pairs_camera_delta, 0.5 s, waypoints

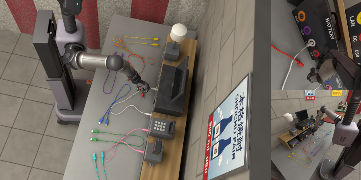R 51 10 1922, -8 68 73, 99 11 0, 13, tips 14 21 90, 15 56 90, 5 37 62, -8 34 55. Base. Camera 1816, 7 -42 -91

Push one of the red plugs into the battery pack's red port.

position x=+2 y=+6 z=+18 rotation rx=-9.1 ry=-10.1 rz=-21.4 grip=+2 thumb thumb_x=+0 thumb_y=-1 thumb_z=+1 index index_x=-1 index_y=+3 index_z=+1 middle middle_x=+0 middle_y=+0 middle_z=+1 ring ring_x=+0 ring_y=+0 ring_z=+1 | base forward=+0 left=+0 turn_left=+0.0
